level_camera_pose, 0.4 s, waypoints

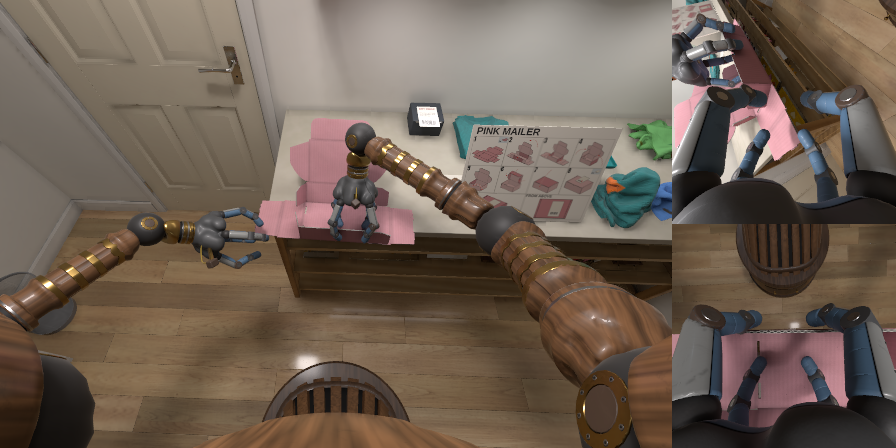R 52 820 490, -5 88 -46, -65 32 68, 90, tips 0 -55 179, 55 0 179, 0 55 179, -55 0 178. L -236 804 449, 79 57 23, -4 41 -91, 72, tips 0 45 179, 46 0 179, 0 -46 179, -46 0 179. Base. Head 0 58. Camera 1678, 0 85 53, 100 0 0
R513705373495588454435532568090t500500500i500500500m500500500r500500500 L441701362579557523496541409072t500500500i500500500m500500500r500500500 B500500500 E500500

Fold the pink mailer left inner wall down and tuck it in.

R513707372493587452434532568089t500501500i500500499r470508503 L443709366578558523497541409071
